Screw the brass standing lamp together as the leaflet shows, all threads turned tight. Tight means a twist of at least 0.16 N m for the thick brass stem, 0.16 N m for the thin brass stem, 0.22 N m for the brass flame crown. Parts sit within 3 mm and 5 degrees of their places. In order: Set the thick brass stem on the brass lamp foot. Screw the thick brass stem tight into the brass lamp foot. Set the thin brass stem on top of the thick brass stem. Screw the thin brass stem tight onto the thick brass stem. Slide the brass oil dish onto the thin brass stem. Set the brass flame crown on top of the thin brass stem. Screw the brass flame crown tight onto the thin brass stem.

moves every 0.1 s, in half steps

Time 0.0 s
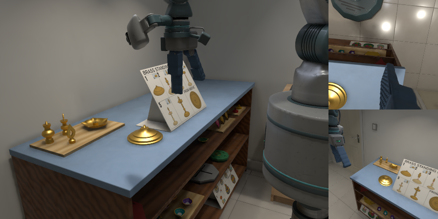C518 R509544422501600500434501425090e581420438

R503498500
E508500
E529501
E560503
E594505
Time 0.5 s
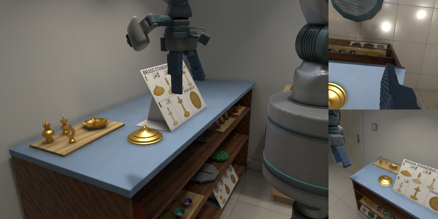C518 R509544422501600500434501425090e581420437

E624506
E646507
E658507
E659507
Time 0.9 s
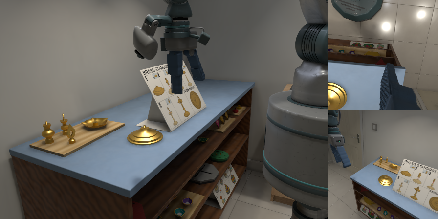C518 R509544422501600500434501425090e581420437

E649507
E628506
E598505
E562503
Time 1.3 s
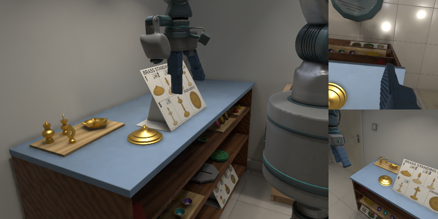C518 R509544422501600500434501425090e581420437

hold
hold
hold
hold
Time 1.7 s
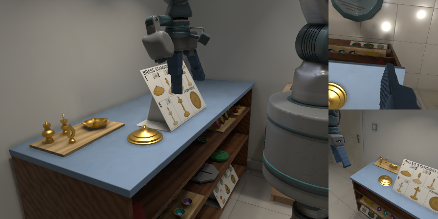C518 R509544422501600500434501425090e581420438

hold
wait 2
B501506500
B504518500
B508533500
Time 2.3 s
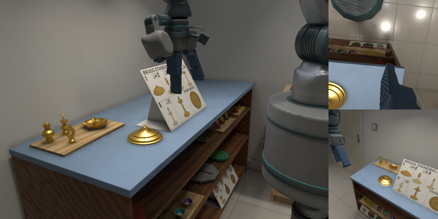C518 R508544421500600500434500425090e578420436

B512545500
B514555500
B515560500
B514561500
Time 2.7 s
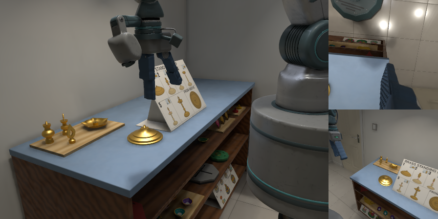C518 R489544408501600500434501425090e560420423

B513556500
B512548500
B509536500
B505522500
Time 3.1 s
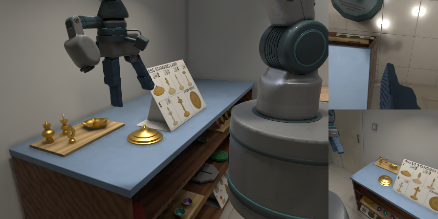C518 R472544396501600500434501425090e544420412

hold
hold
hold
hold
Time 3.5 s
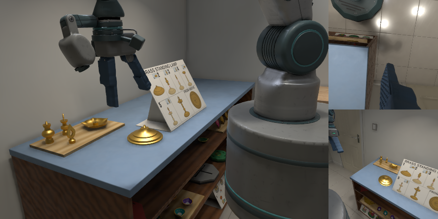C518 R471544395500600500434500425090e543420411

hold
hold
hold
R489506518500492503500
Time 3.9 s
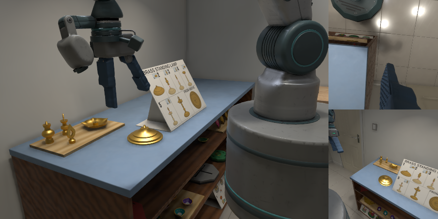C518 R470544395501600500434501425090e542420410

R469516538500482506500
R446526564499470508500
R432532578501462512500
R427538588503456515500
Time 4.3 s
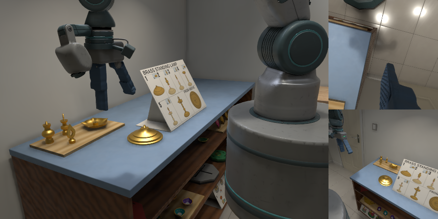C518 R460549406496600499450497414090e535423414

R425540590506454515500
R424538591509452515500
R421538591511454517500
R420538593510468522500
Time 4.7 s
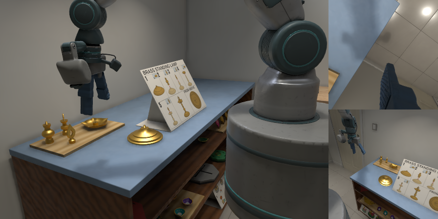C518 R446557421487599500477497403090e523430421

R420538593510486529500
R420536594509502537500
R419534593509512541500
R418534594510516543500
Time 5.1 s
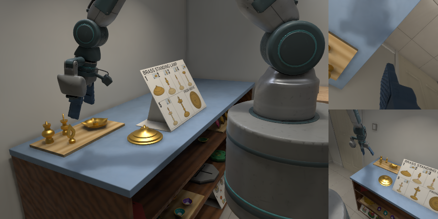C518 R427566443465593505484500401090e514437429

R418534592509514543500
R418534593511512545500
R420532597511512543485
R424534596507512529500
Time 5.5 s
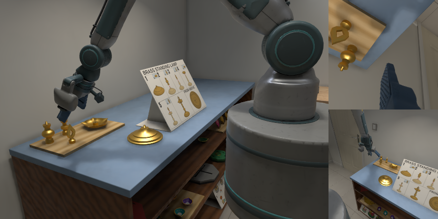C518 R409574461441579515476500403090e504448438

R426534591503512514474
R433532581501510504500
R446526566501508502486
R463516549501506502500
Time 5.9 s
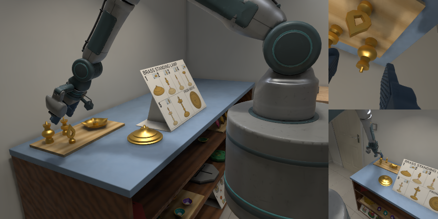C518 R395582478438576520469500405060e496462446

R476510531501504502500
R489502516
hold
hold
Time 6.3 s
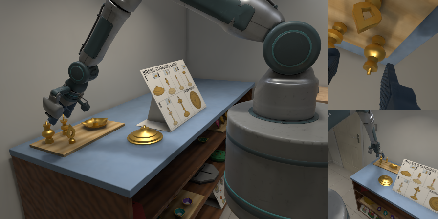C518 R391584482438576521468500405060e494466448

hold
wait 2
R504496499
R503494497
hold
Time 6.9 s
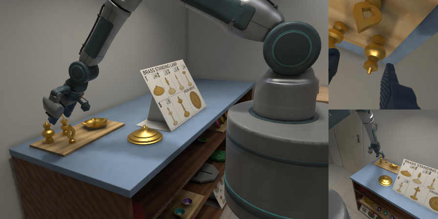C518 R391583482438576521468500405060e494466448

hold
hold
R488514502499500498500
R472532505499500496500
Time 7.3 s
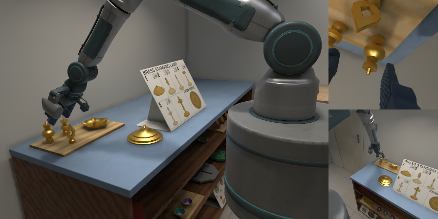C518 R390585482439576521468500405060e494467448

R458548506498500494500
R454550507498500494500
R460546507
R471538508
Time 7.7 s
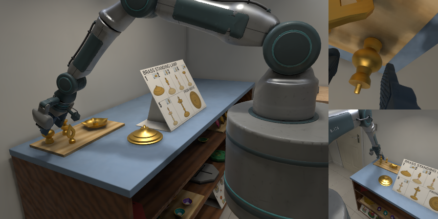C518 R380596484442579520468500405060e488481449

R477534508500500500500
R479532507
R483530506
R487524505
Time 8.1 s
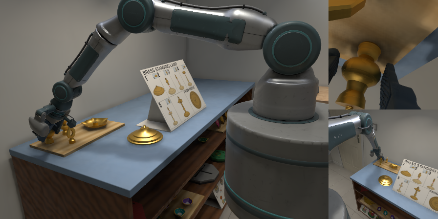C518 R376603485442579520468500405060e485491450

R492512503
hold
hold
hold
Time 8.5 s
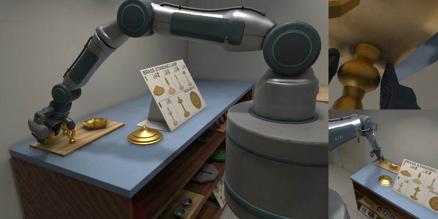C518 R375604486442579520468500405060e484494450

R505496502501498502497
R504494507501498502460
R504494507500500500460
R503494503500500500460
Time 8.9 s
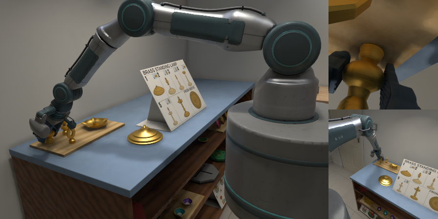C518 R375604487441579519469500405046e484494451

R504496499500500500460
R504494499500500500490
R504480499500500500490
R502460499500500500490
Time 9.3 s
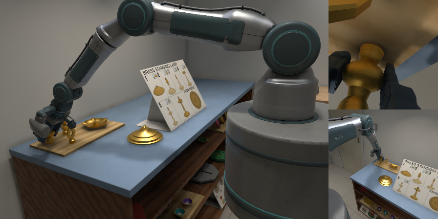C518 R375604486442579519469500405046e484493451

R500426500
R509400501
R531386504500502500500
R558392508500504500500
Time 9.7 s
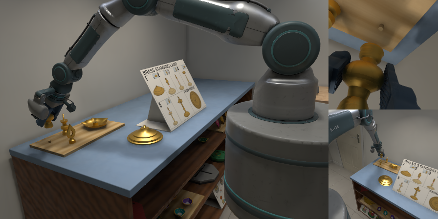C518 R379584487441579520468499405046e488479450

R593426513500506500500
R620464517502508499500
R635490521502510499500
R636494521499510498500
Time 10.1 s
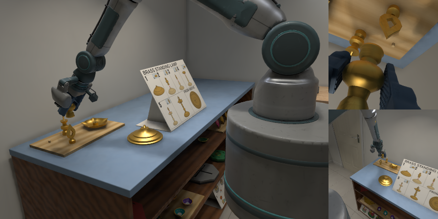C518 R402578490442578524462500407046e499460450

R637496520499510498500
R637496522499510498500
R639498522499512498500
R637496520501514497500
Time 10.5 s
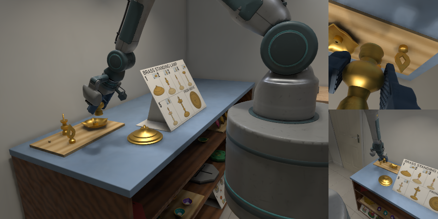C518 R429578494444578527455499411046e510448453

R639498521502516499500
R639500520502516499500
R637508520499516498500
R628518520501516497500
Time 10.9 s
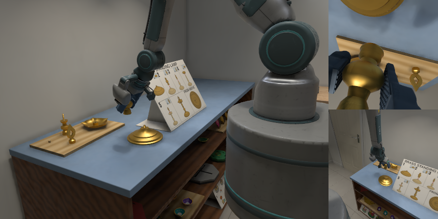C518 R457579498447578533446499416046e520441456

R604534515502516499500
R579546510502512499500
R548544505500508497500
R527532503
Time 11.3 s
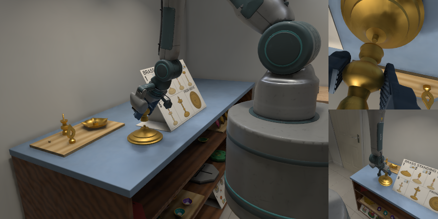C518 R470587500450578537440500420046e521444463

R510516500
hold
hold
hold
R502496499
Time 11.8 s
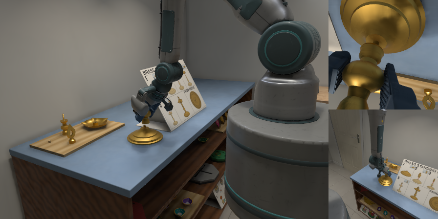C518 R471589500451579537440500420046e519446464

R499498498
R496502501
R496504501
R497504502
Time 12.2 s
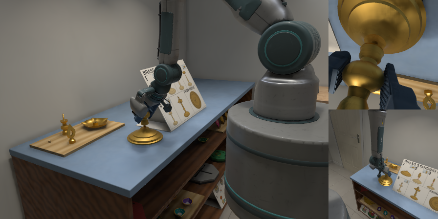C518 R470591500451579537440500420046e518447464

R498502501
R500502500
R502504499
R503506498
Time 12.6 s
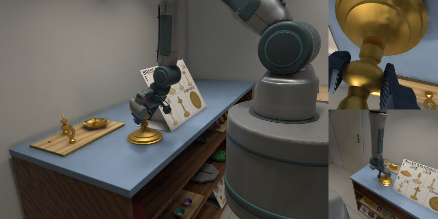C518 R469593501451579537440500420046e517449465

R503506498
R503504498
hold
R502494499
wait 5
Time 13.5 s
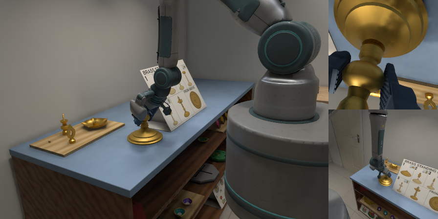C518 R469594501450579537440499420046e517450466

R502498499502500499511
R500498497
hold
R502498499500500500500
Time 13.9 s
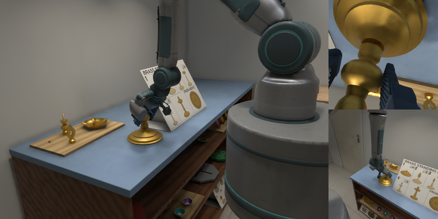C518 R469594500451579537440500420057e516450466

hold
hold
R502498496496500495500
R504500495490500487500
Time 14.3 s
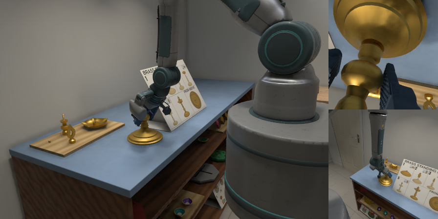C518 R469594500452580536440500420057e516450466

R504502492484498475500
R508504491474498462500
R510504490467496455500
R511502492466496453500
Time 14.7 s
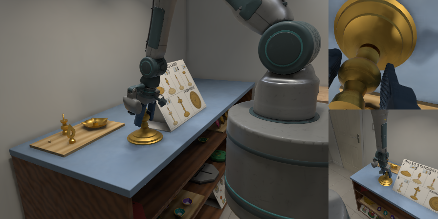C518 R470595499471593522441501419057e518447464

R514500492468490456500
R517498490475474461500
R516498489482456471500
R519498489491440482500
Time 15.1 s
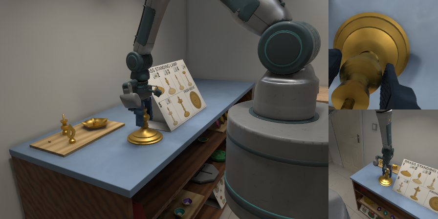C518 R473595497498600501461500408057e516450466

R514498493496444491500
R509498497499468496500
R504498499
hold
R502498500500500500500
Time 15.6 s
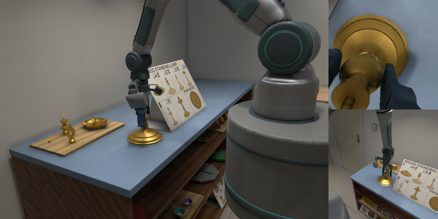C518 R475595496500600500481500402057e516450466

R502498500
hold
hold
R502498502
R503498504500500500487
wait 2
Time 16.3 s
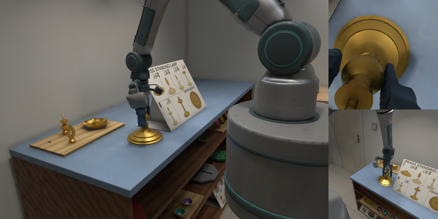C518 R475595497500600500481500402056e516451466

hold
hold
hold
R500498500500514500500
R494498501500546500500
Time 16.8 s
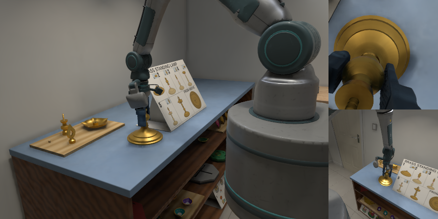C518 R475595497500600500478500402047e516451466

R489498505500576500500
R485498507500594500500
R486498512501604502500
R488498514501606502500
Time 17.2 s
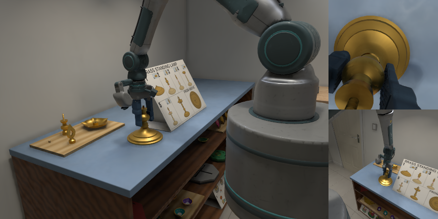C518 R472595499501600500426500433047e515452467

R491498516501606501500
R494498518502606501500
R497498520502602501500
R501498518500594502500
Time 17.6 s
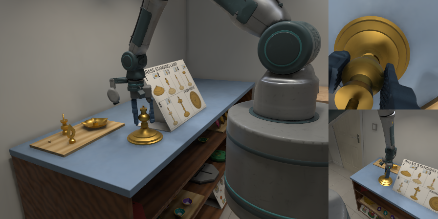C518 R470595503501600500400501501047e515454469

R504498514500572502500
R503498508502538500500
hold
hold
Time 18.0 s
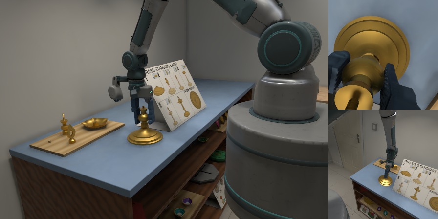C518 R471595505501600500406501534047e515455470

hold
R500496500500500500509
R499496498500496500500
R497496492500472500500
R495498487500442500500
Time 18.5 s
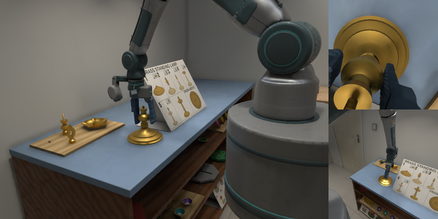C518 R470595505501600500404501527056e515454469

R496498480500412500500
R500498474500394500500
R506498472500384500500
R512498474500382500500
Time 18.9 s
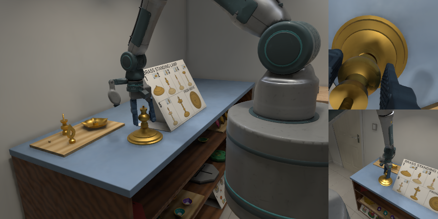C518 R470595501501600500405501468056e514453467

R519496478500382500500
R524496481500382500500
R528498486500382500500
R530498492500382500500
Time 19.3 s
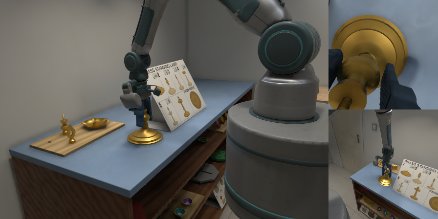C518 R474595496500600500471500404056e516451466

R529498499500382500500
R528498503500382500500
R527498509500382498500
R526496515503382499500
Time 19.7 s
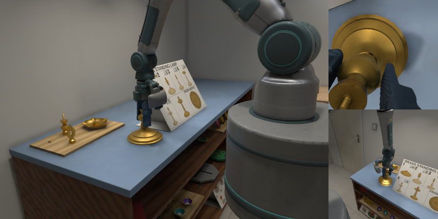C518 R480595497499600500551500414056e518449467

R523498521501382498500
R518498522500382500500
R510498525500382500500
R505498526502384499500
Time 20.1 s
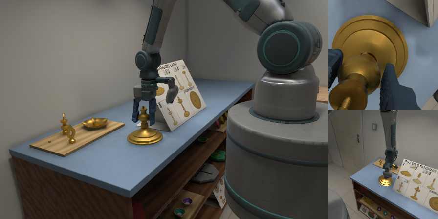C518 R483595502499600499598500481056e521449470

R496498523502390500500
R492498518502406500500
R494496511502442500500
R499496502500478500500
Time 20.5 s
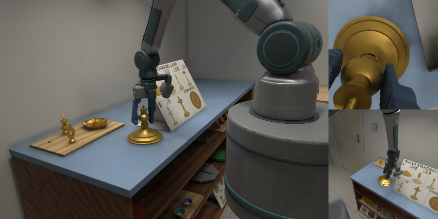C518 R482595506500600500590500544056e520451472

hold
R501498498
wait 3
R501498498
hold
hold
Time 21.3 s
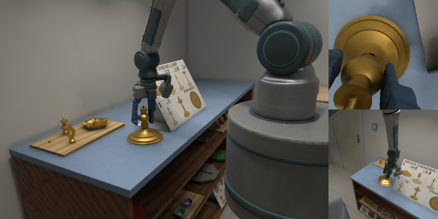C518 R482595506500600499589500545056e520451472

R500498500500500500489
hold
hold
hold
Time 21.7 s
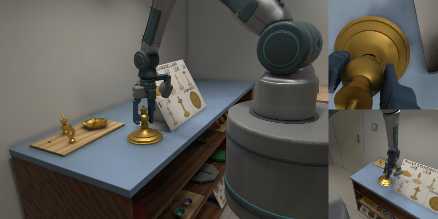C518 R481596506500600499589500545047e520451472

R503498495502518501500
R506498487502552501500
R506498481502584501497
R503498476500606500500
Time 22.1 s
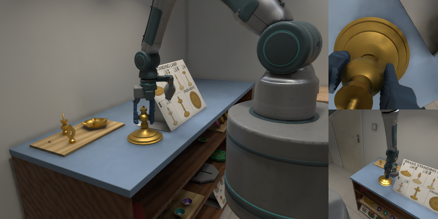C518 R482596504500600501599500514047e520450471

R500498474498614500500
R494498472498616500500
R489498474498616501500
R484498477498616501500
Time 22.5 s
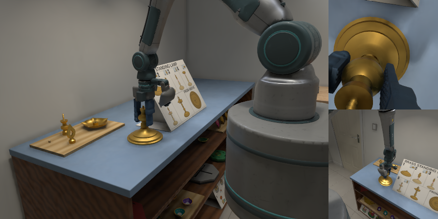C518 R481596499501600501571500430047e519450468

R479498481498616501500
R477498487499616502500
R475498492499616502500
R474498497499616502500
